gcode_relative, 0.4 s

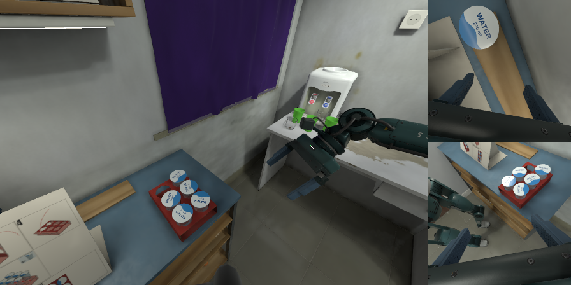R 430 -156 1053, -16 68 -72, 98 22 0, 110. L 301 690 899, -2 11 -99, 98 19 0, 90. Base. Camera 117 6 1387, 81 5 -59, 7 -100 0

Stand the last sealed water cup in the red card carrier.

T2 G91 G1 X-63.0 Y62.1 Z-1.1
